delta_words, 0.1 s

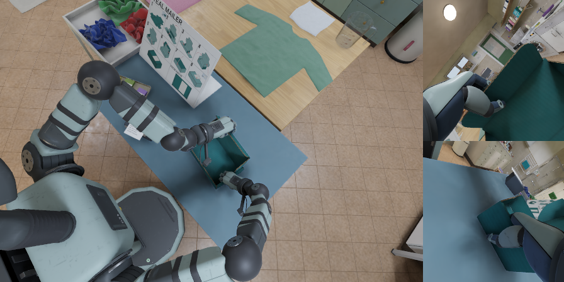R 121 940 142, -2 100 4, -77 -4 63, 3, tips 12 43 102, 17 60 104, 4 57 103, -10 56 102. L 117 732 302, 46 85 26, -74 53 -42, 0, tips 13 -23 104, 18 -36 102, 5 -35 102, -9 -37 51. Base. Camera 1814, 5 94 33, 100 -6 0

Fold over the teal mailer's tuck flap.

R left 1 down 17 near 4 tipnear 1 close 3t505528482i500483496m499494500r500500500 L right 1 up 1 tipnear 1 tipleft 2t500500499i500499500m500499500r500501499 B500500500
